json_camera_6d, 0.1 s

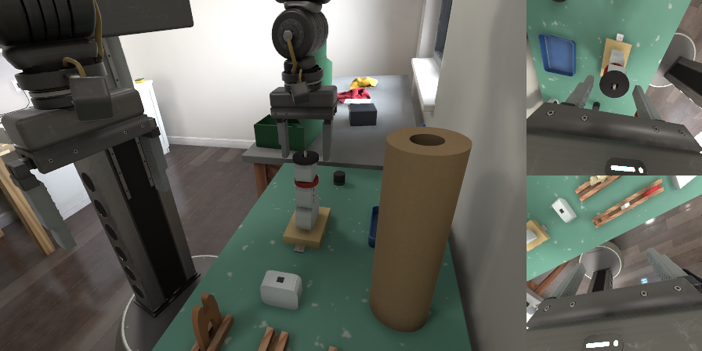R -167 34 332, 10 87 48, -57 44 -69, 110. L 81 -46 559, 11 87 47, -92 -9 38, 70. Base. Camera 422, -10 -87 -48
{"right": {"position": [-0.167, 0.034, 0.332], "rotation": [0.813, 0.201, -0.547, -0.573, 0.444, -0.689], "gripper": 0.110}, "left": {"position": [0.081, -0.046, 0.559], "rotation": [-0.373, 0.477, -0.796, -0.922, -0.090, 0.377], "gripper": 0.070}, "base": [0.000, 0.000, 0.000]}

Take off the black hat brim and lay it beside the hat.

{"right": {"position": [-0.167, 0.034, 0.332], "rotation": [0.813, 0.201, -0.547, -0.573, 0.444, -0.689], "gripper": 0.110}, "left": {"position": [0.082, -0.045, 0.559], "rotation": [-0.373, 0.476, -0.796, -0.922, -0.090, 0.378], "gripper": 0.030}, "base": [0.000, 0.000, 0.000]}
